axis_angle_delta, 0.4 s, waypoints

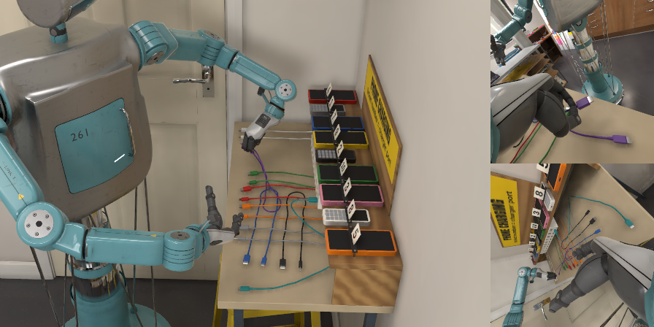R 433 125 201, -59 78 21, 35 48 -80, 96, tips 15 -12 123, 21 106 124, 4 106 125. L 175 514 58, -23 -3 -97, -11 99 0, 0, tips 17 -38 106, 19 -50 108, 6 -45 63. Base. Camera 1207 -675 1072, -55 62 -56, 75 66 0

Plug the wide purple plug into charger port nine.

right position: 0.0 0.0 0.0; thumb: 0.0 0.0 0.0
left position: 2.0 0.3 1.9; rotation: -0.03 0.02 1.00 30.6; gripper: 0.1; thumb: 0.2 -1.8 -1.0; index: 0.4 1.6 -1.2; middle: 0.0 0.0 -0.1
